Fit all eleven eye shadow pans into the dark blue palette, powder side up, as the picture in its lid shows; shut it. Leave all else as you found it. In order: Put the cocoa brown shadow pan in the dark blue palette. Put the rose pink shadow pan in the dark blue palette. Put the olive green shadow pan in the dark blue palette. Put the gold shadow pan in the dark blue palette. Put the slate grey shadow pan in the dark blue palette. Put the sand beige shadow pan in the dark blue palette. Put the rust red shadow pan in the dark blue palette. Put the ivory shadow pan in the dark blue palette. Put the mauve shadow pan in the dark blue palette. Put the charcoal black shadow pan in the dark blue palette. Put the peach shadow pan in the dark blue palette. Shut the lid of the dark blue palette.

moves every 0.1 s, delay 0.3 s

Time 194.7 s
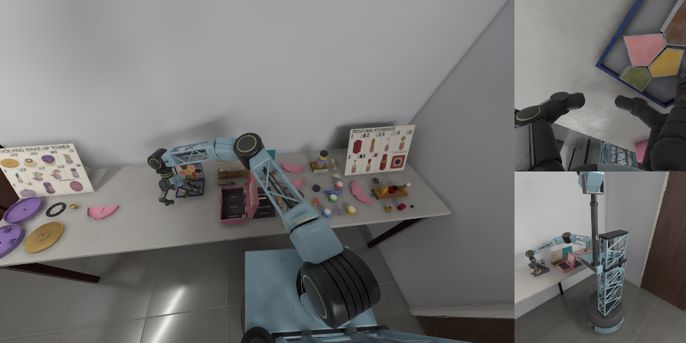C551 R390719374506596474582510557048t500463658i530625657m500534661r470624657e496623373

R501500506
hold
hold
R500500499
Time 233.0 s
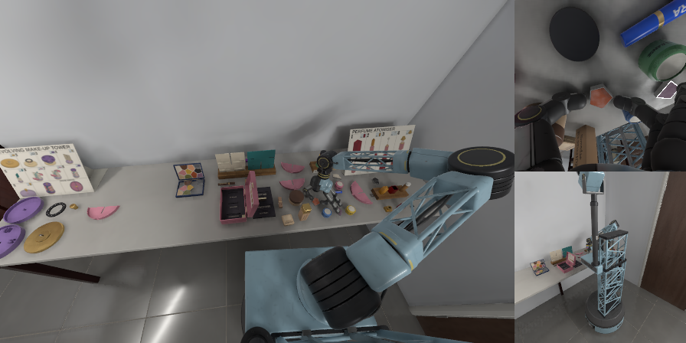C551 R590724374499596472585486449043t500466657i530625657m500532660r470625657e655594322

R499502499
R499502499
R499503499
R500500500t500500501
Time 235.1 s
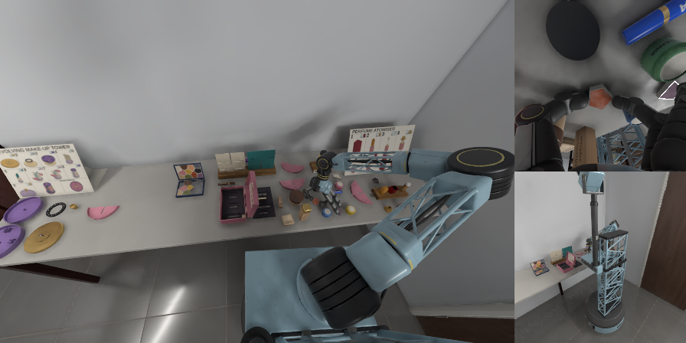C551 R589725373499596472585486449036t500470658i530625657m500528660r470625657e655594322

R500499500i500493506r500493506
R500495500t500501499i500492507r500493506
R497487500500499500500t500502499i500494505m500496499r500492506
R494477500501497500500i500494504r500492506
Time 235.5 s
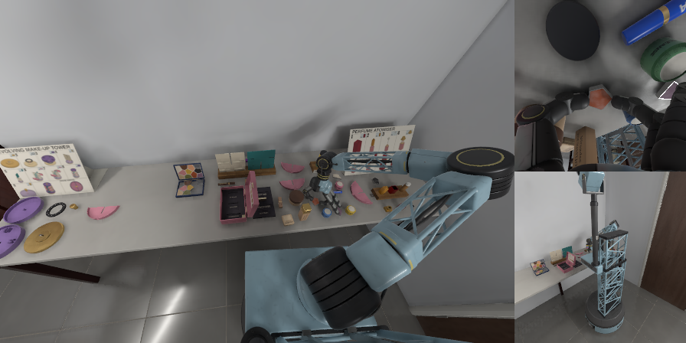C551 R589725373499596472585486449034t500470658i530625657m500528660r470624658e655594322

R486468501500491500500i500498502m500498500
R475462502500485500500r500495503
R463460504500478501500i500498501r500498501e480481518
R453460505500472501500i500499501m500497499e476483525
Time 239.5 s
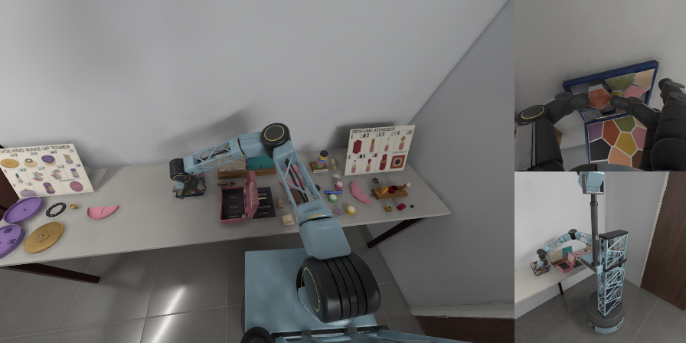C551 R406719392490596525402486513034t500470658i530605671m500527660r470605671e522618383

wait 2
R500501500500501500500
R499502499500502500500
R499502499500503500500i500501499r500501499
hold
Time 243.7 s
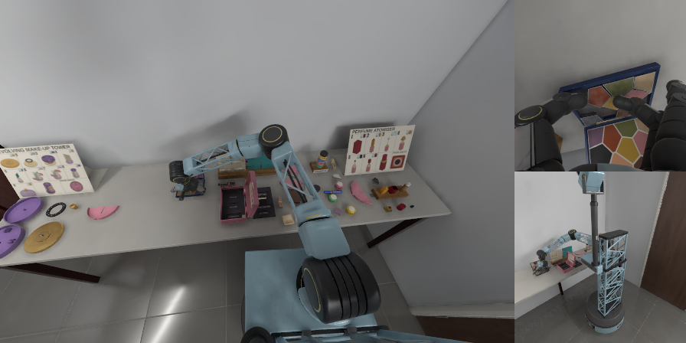C551 R405722392490596526402486516043t500466658i530616664m500532660r470617664e520619382

R502494500500501500500i500501499
R507485500501505501500
R515475499501510502500i500501499
R525466499501516504500e525477503
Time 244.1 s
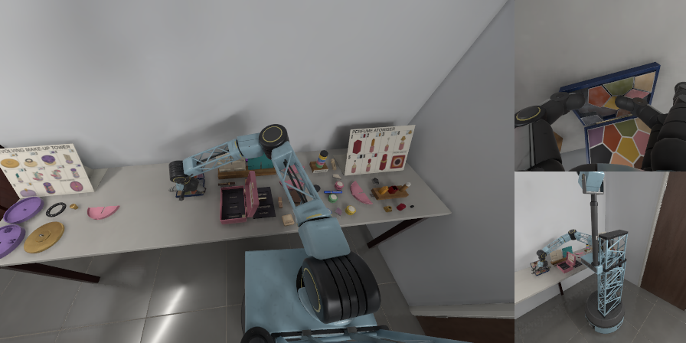C551 R405722392490596526402486516048t500463658i530623658m500535660r470624657e521619382

R534458500501523505500e532474503
R539454501501528506500e536471502
R541454503502531506500e535470500
R542457504502533505500
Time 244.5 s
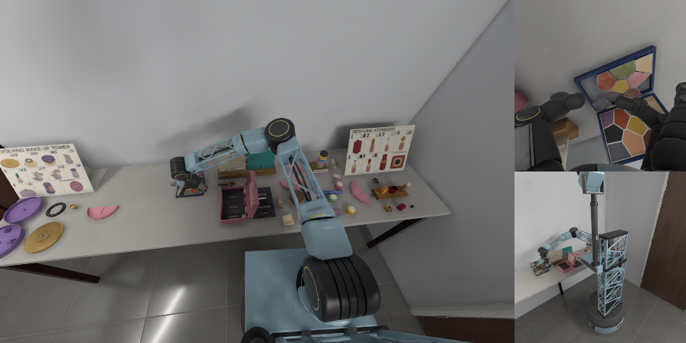C551 R410713392491595528406483528048t500463658i530624657m500535660r470624657e526613383

R541460506502535504500
R541463507502536503500e520471494
R540467508502537502500e517478495
R541473510502539501500e515481495
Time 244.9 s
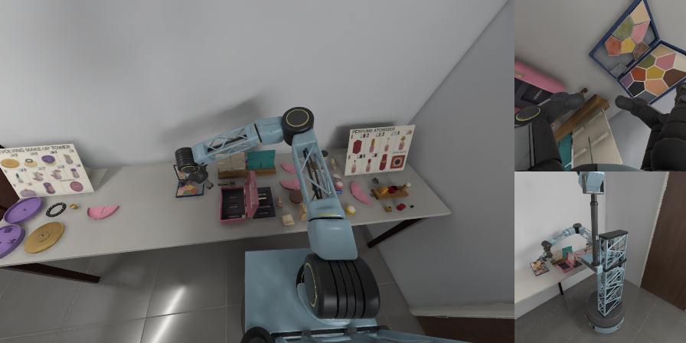C551 R428693393496594535431472567048t500463658i530624657m500535660r470624657e540601383

R541478510502540501500e512483495
R541484511501540501500e513487496
R541489511501540500500e514493498
R542494512500541500500
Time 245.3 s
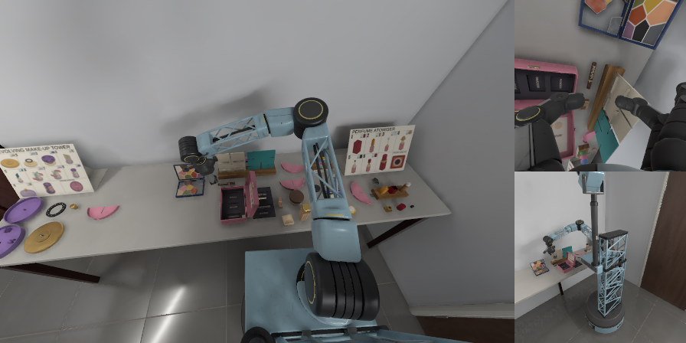C551 R445681396511593536475468591048t500463658i530624657m500535660r470624657e549591381

R542497512500541500500
R543499511500541501500
R544501511500541501500e524500498
R544503511499541501500e527505499
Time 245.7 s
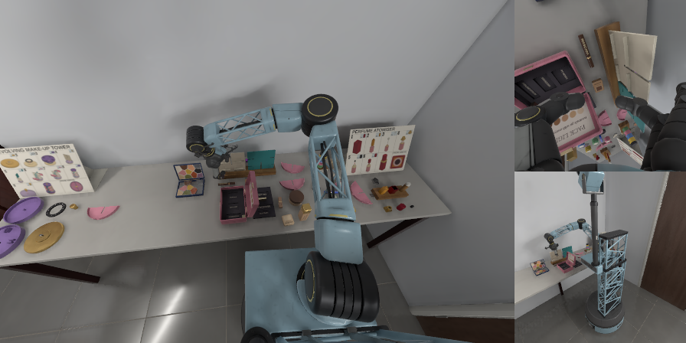C551 R462677400526593526528466590048t500463658i530624657m500535660r470624657e555587380

R544505511499540501500e530506498
R546507509500540501500e534504496
R547509508501540502500e538504494
R549510506501539502500e543504492
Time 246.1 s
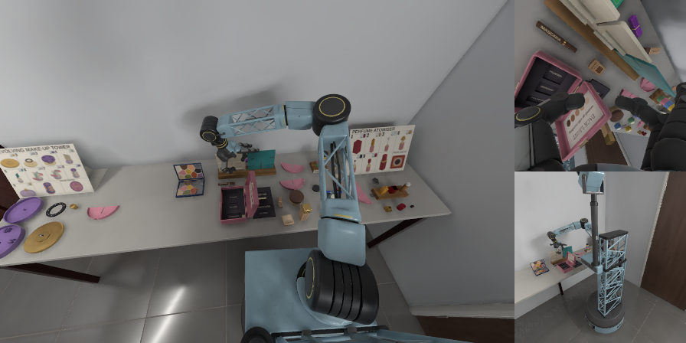C551 R477677404534593511568468565048t500463658i530624657m500535660r470624657e565587379

R550511504500539502500
R551512501500539502500
R553513499501538502500
R555514496502537502500e555501477
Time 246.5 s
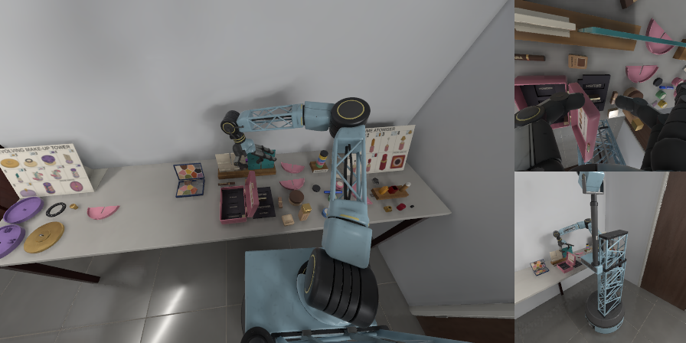C551 R499681406531595491595470512048t500463658i530624657m500535660r470624657e581589376

R556514494502537501500e556503474
R556515494502537501500
R556515494502537501500
R556514494502537501500
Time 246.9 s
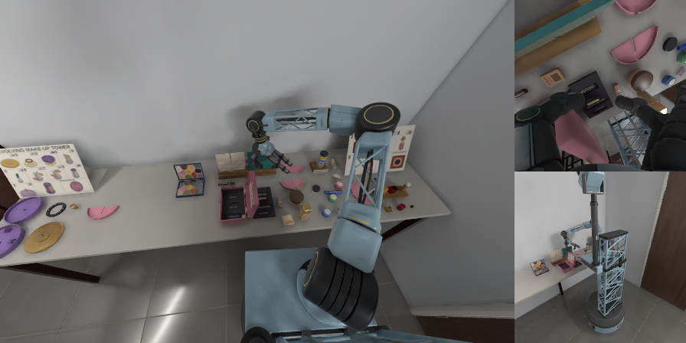C551 R520687405520596479588473461048t500463658i530624657m500535660r470624657e602589369

R556514495502538500500
R555515497502538500500e544499462
R555515498503537499500e542501461
R556516499502537499500e537500462
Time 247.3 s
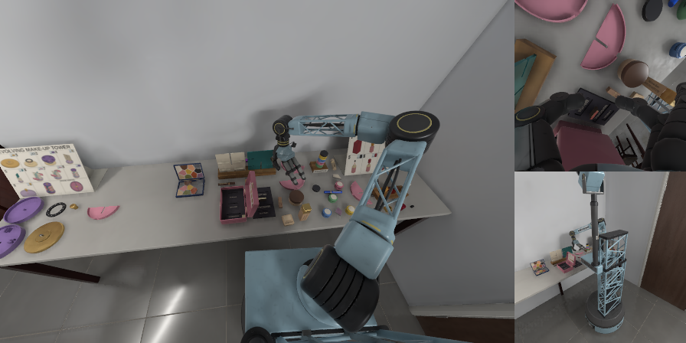C551 R542693403506597476557476421048t500463658i530624657m500535660r470624657e623589356

R555515500502537499500e531496463
R554516502502537499500e527497465
R555516504502537498500e524498467
R556518507501536497500e520500472
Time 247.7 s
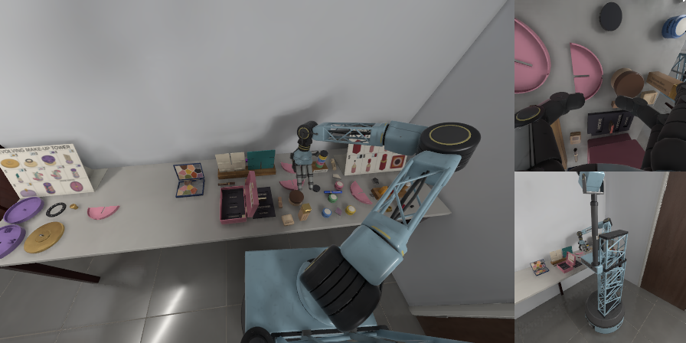C551 R564699402494598479508479403048t500463658i530624657m500535660r470624657e639588341

R556519511501535497500e516502478
R555521516500533497500e512506486
R555522521499531497500e508511494
R548523523499526498500
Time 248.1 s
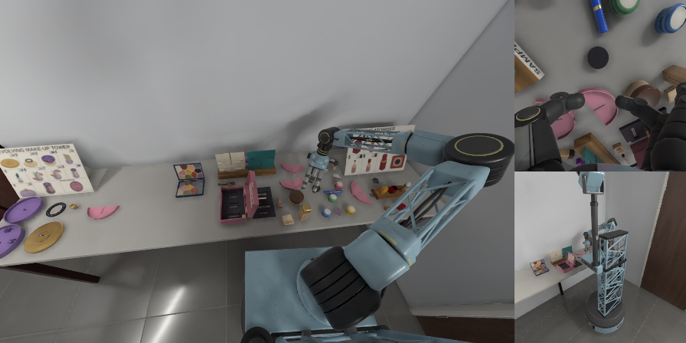C551 R586706404488598485458481411048t500463658i530624657m500535660r470624657e649587328

R539522521499520498500
R526519515499513498500
R514514510500507498500
R505509504
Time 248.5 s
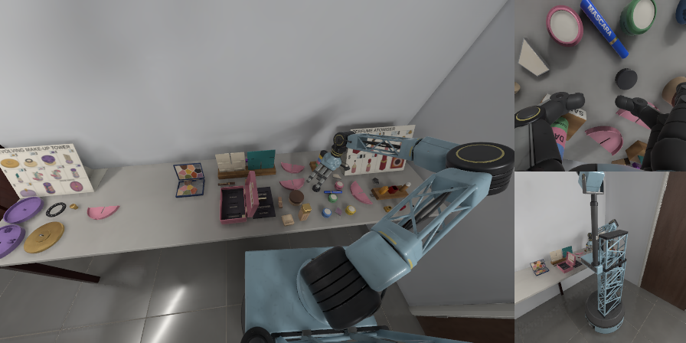C551 R607715412485598489426482436048t500463658i530624657m500535660r470624657e653592324

R501503501
R500500500500500500500
hold
hold
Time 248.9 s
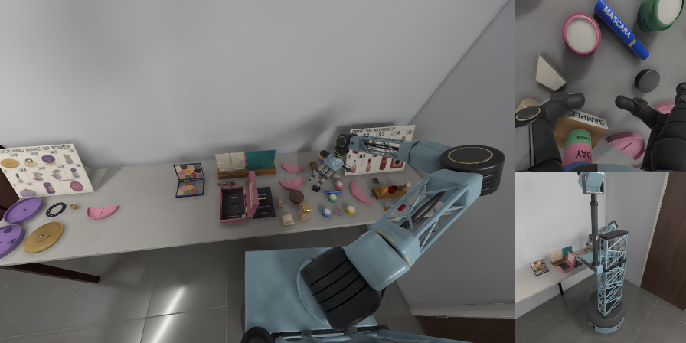C551 R613720415486598490420482443048t500463658i530624657m500535660r470624657e653596326

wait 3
R499501500
R499503500
R499505500
R500506499
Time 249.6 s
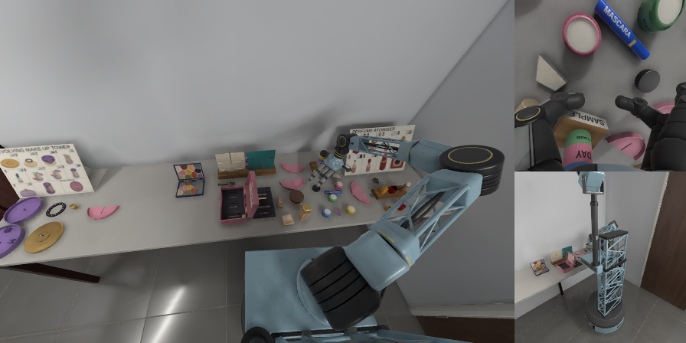C551 R613720415486598490420482443048t500463658i530624657m500535660r470624657e653596326

R500505499
R500505499
R500504500
R500504500
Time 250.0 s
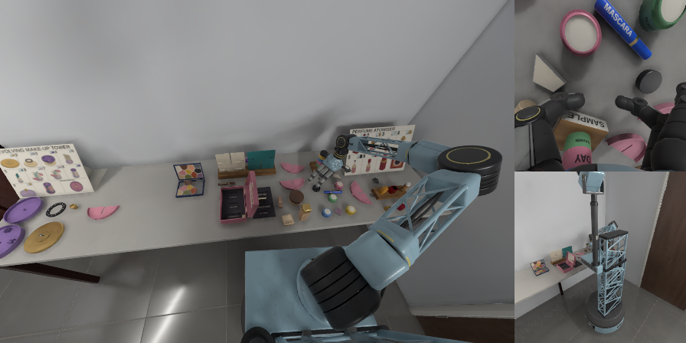C551 R612722415486598490420482443048t500463658i530624657m500535660r470624657e653597327

R500503500
R500503500
R500503500
hold
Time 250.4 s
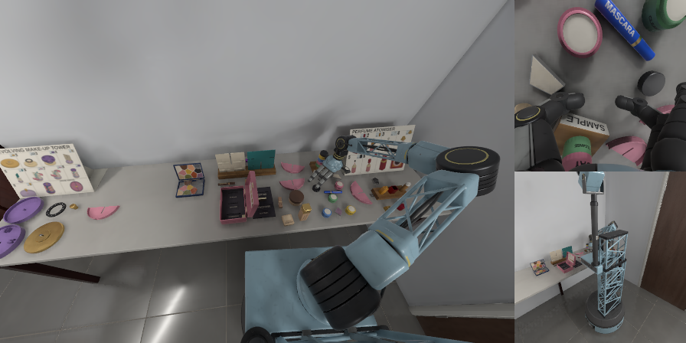C551 R612723415486598490420482443048t500463658i530624657m500535660r470624657e653598327

R499502500
R500500500
hold
hold
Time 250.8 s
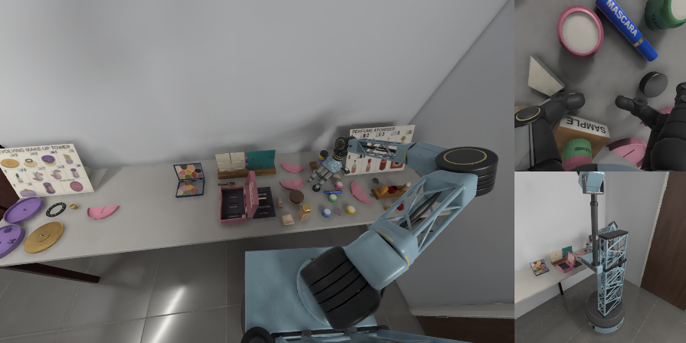C551 R613725415486598490420482443048t500463658i530624657m500535660r470624657e653599327

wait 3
R502499498
R506499496
R511499494
R514500493
R515500492
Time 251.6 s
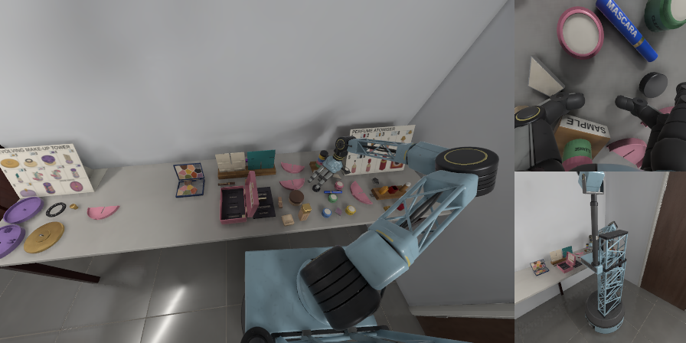C551 R613724415486598490420482443048t500463658i530624657m500535660r470624657e654599327

R515500492
R515499492
R514499493
R509500495
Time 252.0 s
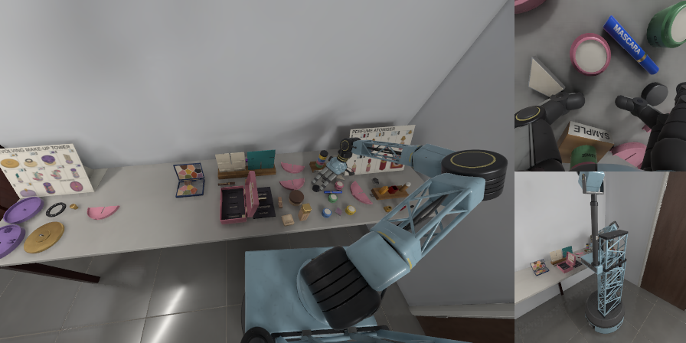C551 R618724412486598490420482443048t500463658i530624657m500535660r470624657e656598324

R504500498
hold
hold
R499500501
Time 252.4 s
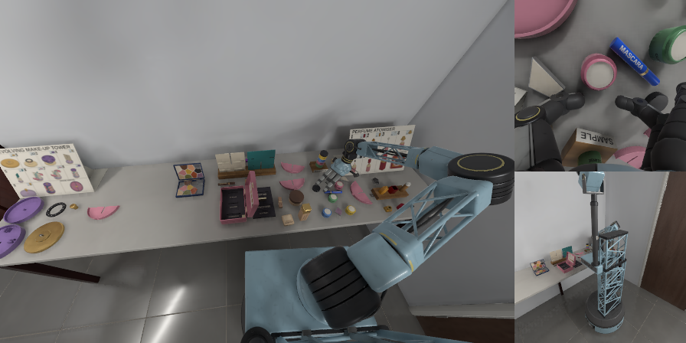C551 R623724409485598490420482443048t500463658i530624657m500535660r470624657e657598320

R498499501
R497493501
R498487501
R499489501
hold
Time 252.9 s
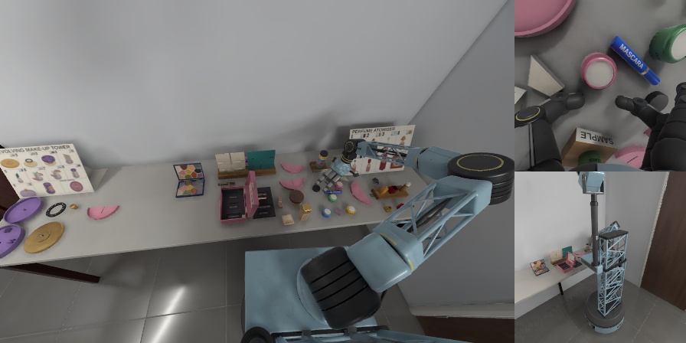C551 R623724410486598490420482443048t500463658i530624657m500535660r470624657e657598320

hold
hold
hold
hold
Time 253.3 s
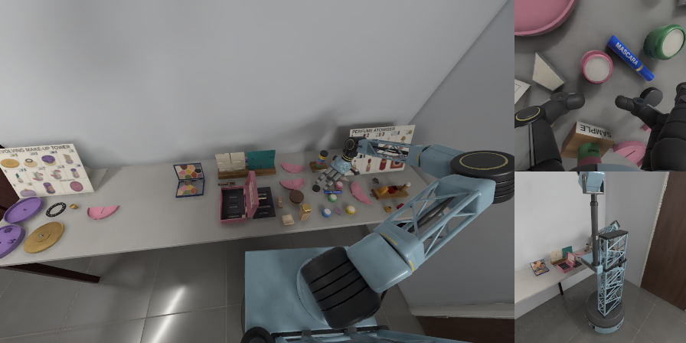C551 R622721410486598490420482443048t500463658i530624657m500535660r470624657e657595320

hold
R501497500
R503493500500502499500
R510487502499506498500
R519485504498510497500
R530488507497515496500
R537496508496519496500e498500503
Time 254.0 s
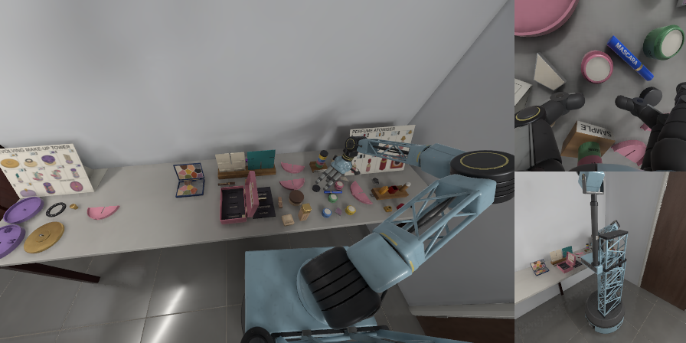C551 R623720410486598490419483444048t500463658i530624657m500535660r470624657e657595320

R537505509496519496500e499508506
R532512508496516497500
R521514505498511498500
R511511503499506498500
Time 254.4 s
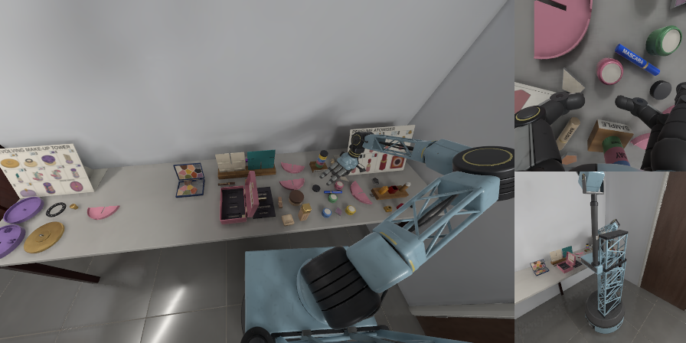C551 R634715412488599489409485461048t500463658i530624657m500535660r470624657e656592320

R504506501
hold
R500500500500500500500
hold
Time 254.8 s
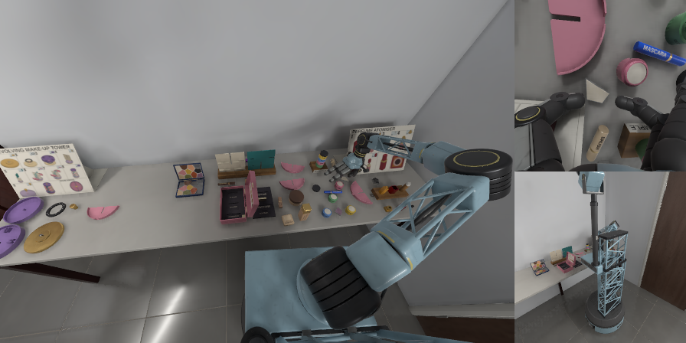C551 R643720414489599487403486478048t500463658i530624657m500535660r470624657e656596322

hold
hold
hold
R500501500
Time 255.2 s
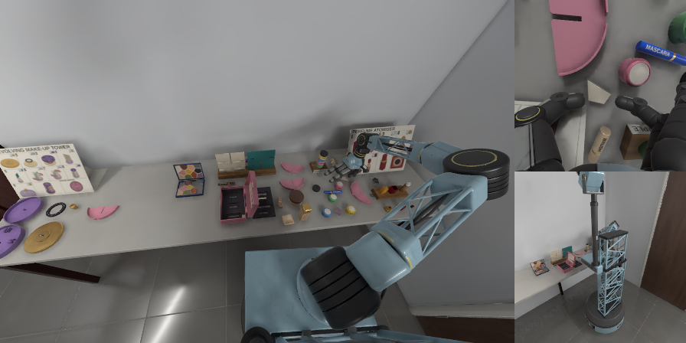C551 R644720415489599487403487478048t500463658i530624657m500535660r470624657e655596323

R500503499
R501505499
R501505499
R501505499
R500505499
R500504500
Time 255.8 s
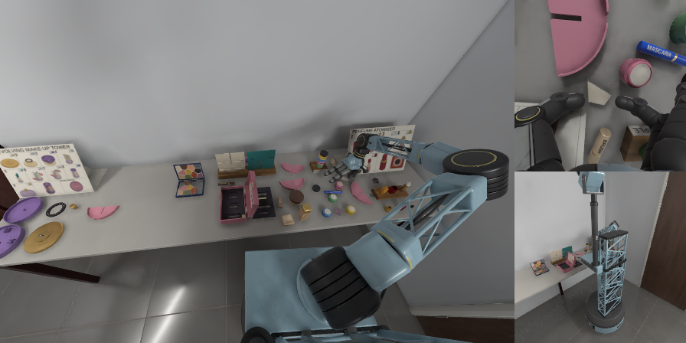C551 R644721414489599487403487478048t500463658i530624657m500535660r470624657e656597323

R500503501
R500503501
R500503501
R499503501
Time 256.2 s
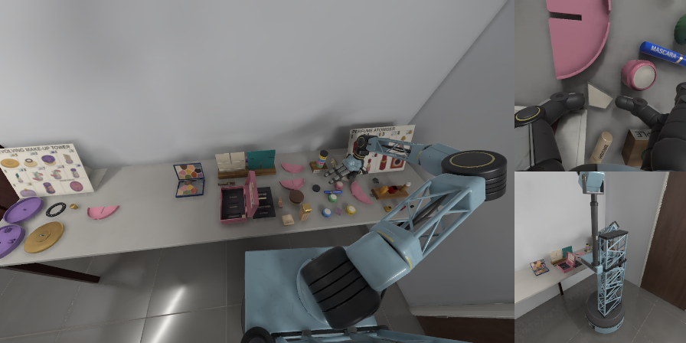C551 R644724414489599487403487478048t500463658i530624657m500535660r470624657e656598323

R499503502
R499503502
R500500499
R500499498
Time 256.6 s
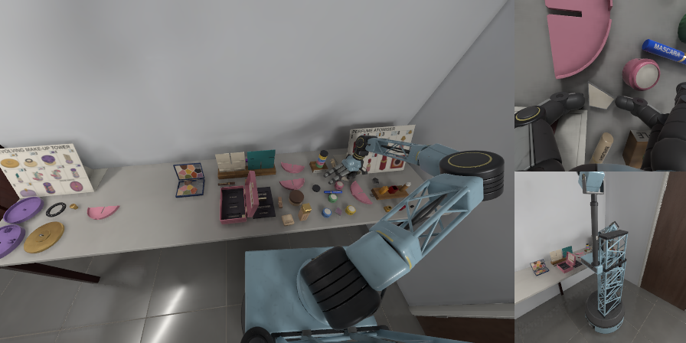C551 R644725415489599487403487478048t500463658i530624657m500535660r470624657e656599324

hold
hold
hold
hold
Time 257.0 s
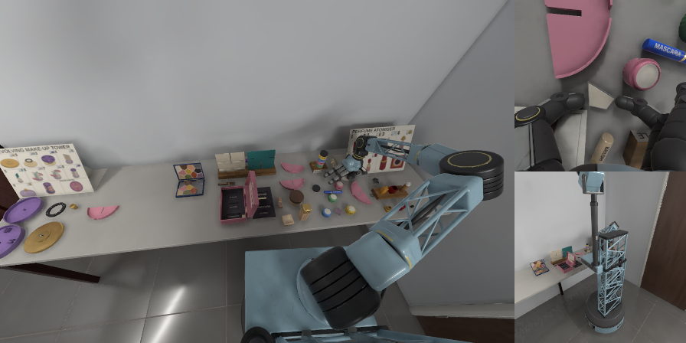C551 R644725415490599487403487478048t500463658i530624657m500535660r470624657e656599324

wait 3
Rt500503500m500497500
Rt500504500m500495500
Rt500504500
Rm500495500
Rt500505500m500495500
Rt500506500m500499500
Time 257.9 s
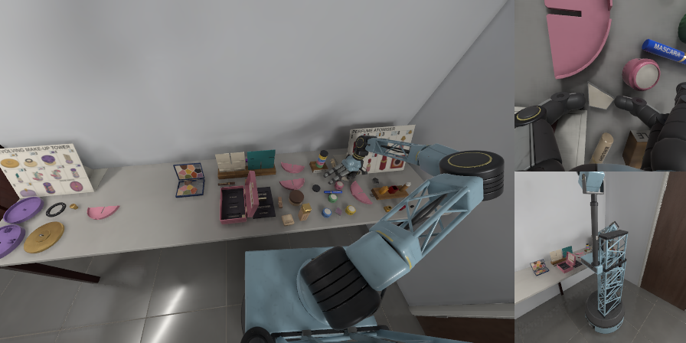C551 R644725414489599487403487478044t500465658i530624657m500532660r470624657e656599324

R500501500t500502499i500499501m500497499
Rt500502499i500495505m500495498r500496504
R498499500i500493506m500495498r500493506
R497495500500499500500i500493506r500492506
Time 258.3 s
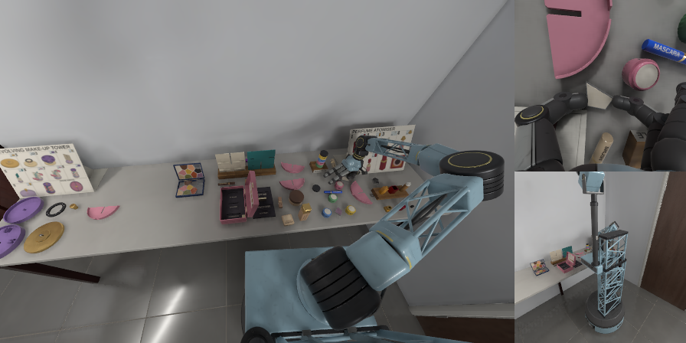C551 R644725415489599487403487478038t500468658i530624657m500529661r470624657e656599324

R489488498500497500500i500493506r500495504
R479480496500493500500t500502499i500492506r500498501
R464472494500489500500
R451468491499485500500i500498501r500502499
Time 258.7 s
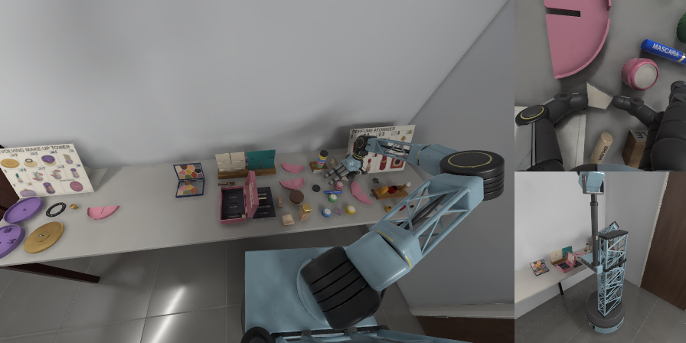C551 R643724414489599487403486478038t500468658i530618662m500529660r470616664e655599324

R441466489499482500500i500498501
R436466488499480501500i500497501e485472505
R434468487499479501500i500496502e485475506
R433470486499478501500i500496502e483478509
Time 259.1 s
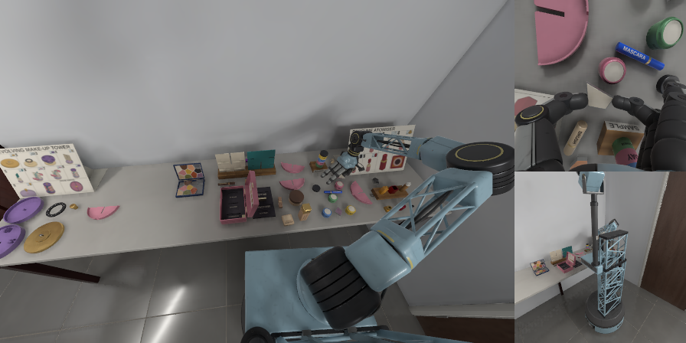C551 R630714412492599485407487465038t500468658i530611668m500529660r470610669e653589323

R432471486499478501500e481479512
R432472486498477501500r500499501e479481514
R432473485498477501500e477483517
R432474485498477501500e476485518
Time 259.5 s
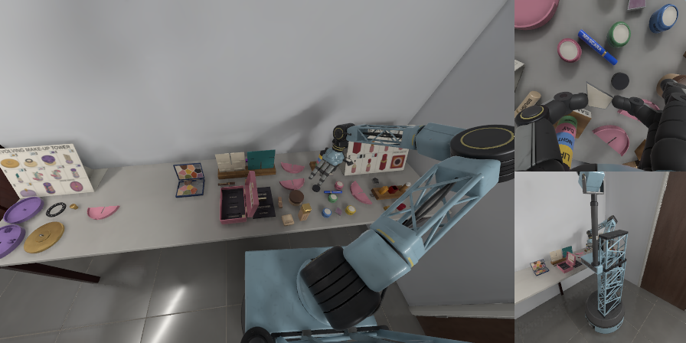C551 R605702407496598483421487440038t500468658i530607669m500529660r470614666e646578326

R431475485499478501500i500499501r500500499e474486520
R432476485499478500500e472488521
R432477485499477500500e470490523
R431477485499477500500r500494503e468492525
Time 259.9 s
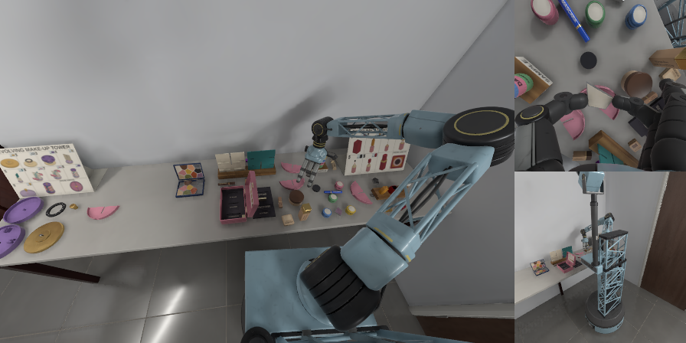C551 R578691401502598481444485418038t500468658i530606670m500529660r470613667e637570332

R431478485498477501500r500493505
R431480485498477501500
R431482484499477500500
R430483484499476500500e456499529
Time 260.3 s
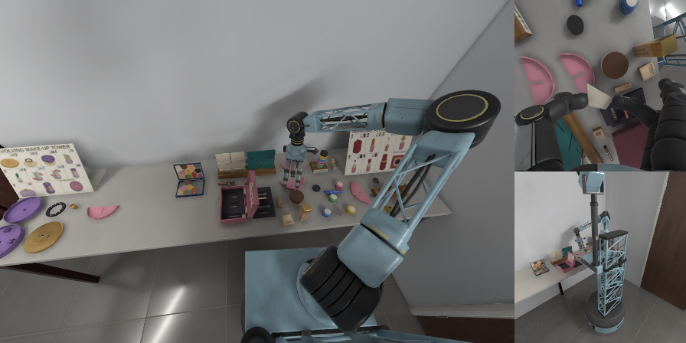C551 R550681396508598482473485405038t500468658i530605671m500529660r470612667e625565341

R430486484499476500500e454504530
R430491485499476501500e451507530
R430497484500476500500e447508530
R430502483500476500500
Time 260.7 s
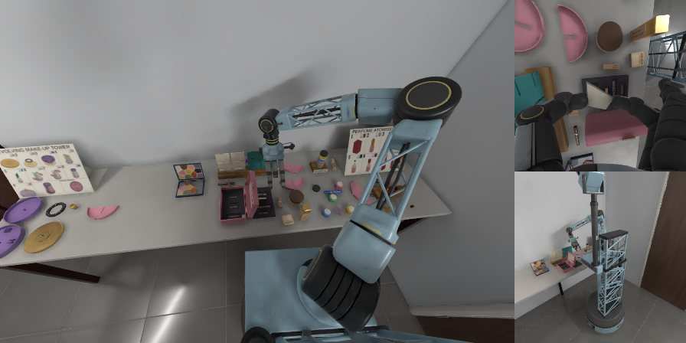C551 R522673390514598484505483402038t500468658i530605671m500529660r470606671e608562352

R430508483499476500500
R432514484499475501500e439520527
R433521484500475501500e439524525
R435527484501475501500e439527521
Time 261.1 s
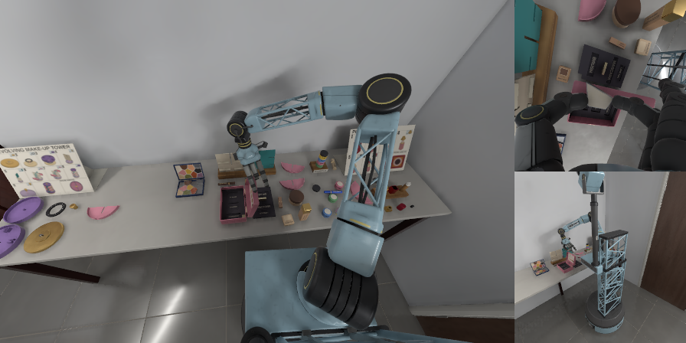C551 R494671383519598489538482409038t500468658i530605671m500529660r470606671e586566364

R437531484501475502500
R438533484500474502500
R441536485500474502500
R441538485500474502500e444534508
